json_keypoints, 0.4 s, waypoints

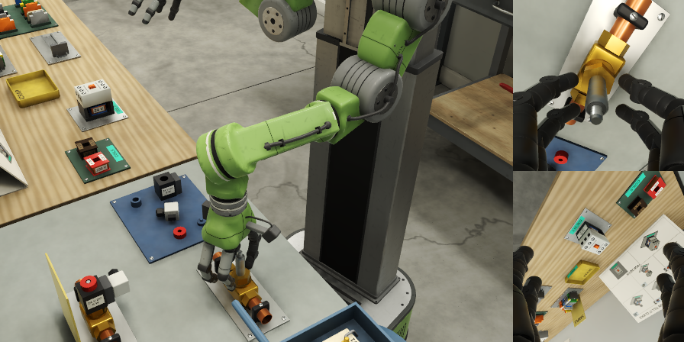R 196 -421 271, 46 -22 -86, 84 44 34, 126, tips 18 -74 147, 18 74 147, -18 74 147, -18 -74 147. L 510 140 58, 0 -1 -100, 97 22 0, 40, tips 18 28 147, 18 -28 147, -18 -28 146, -18 28 147. Base. Camera 1005 664 830, -58 -54 -61, -68 73 0
{"right": {"points": [140.5, -394.9, 374.7, 134.6, -453.1, 246.9, 256.7, -389.5, 295.9], "thumb": [18.4, -73.9, 146.7], "index": [18.4, 73.7, 146.7], "middle": [-18.4, 73.7, 146.7], "ring": [-18.4, -73.7, 146.7]}, "left": {"points": [510.1, 140.7, 177.7, 539.0, 146.8, 57.6, 480.8, 133.5, 57.8], "thumb": [18.2, 27.5, 147.0], "index": [18.4, -28.2, 146.7], "middle": [-18.4, -27.6, 146.4], "ring": [-18.4, 27.6, 146.5]}, "base": [0.0, 0.0, 0.000]}

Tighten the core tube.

{"right": {"points": [140.5, -394.9, 374.7, 134.6, -453.0, 246.9, 256.7, -389.4, 295.9], "index": [18.4, 73.6, 146.7], "middle": [-18.4, 73.6, 146.7], "ring": [-18.4, -73.6, 146.7]}, "left": {"points": [522.5, 151.2, 178.4, 533.6, 178.3, 58.3, 511.7, 122.9, 58.5], "thumb": [18.1, 27.5, 147.0], "index": [18.4, -28.8, 146.7], "middle": [-18.4, -28.3, 146.1], "ring": [-18.4, 28.3, 146.3]}, "base": [-0.1, 0.1, 0.000]}
